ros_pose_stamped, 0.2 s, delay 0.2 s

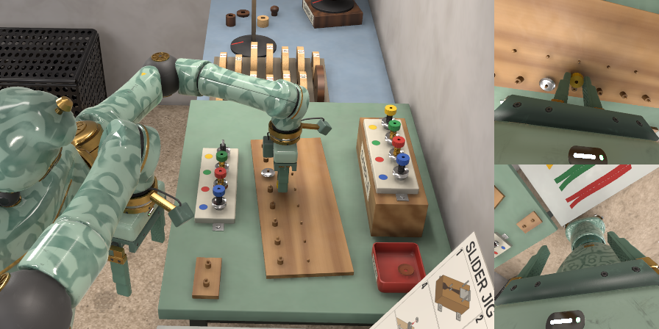R 348 32 231, 0 0 -100, 0 -100 0, 110. L 436 521 35, 0 0 -100, 33 -94 0, 24. Base. Camera 746 -656 1014, -25 75 -61, 95 32 1
right_pose: {position: {x: 0.3481, y: 0.0319, z: 0.2308}, orientation: {x: 1.000, y: 0.000, z: 0.000, w: 0.000}}
right_gripper: {position: 0.1100}
left_pose: {position: {x: 0.4359, y: 0.5209, z: 0.0352}, orientation: {x: -0.986, y: -0.167, z: 0.002, w: 0.001}}
left_gripper: {position: 0.0238}
base: {forward: 0.0000, left: 0.0000, turn_left: 0.000}

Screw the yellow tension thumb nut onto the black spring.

left_pose: {position: {x: 0.4190, y: 0.5282, z: 0.0686}, orientation: {x: -0.949, y: -0.316, z: 0.002, w: 0.000}}
left_gripper: {position: 0.0096}
base: {forward: 0.0002, left: 0.0000, turn_left: 0.000}
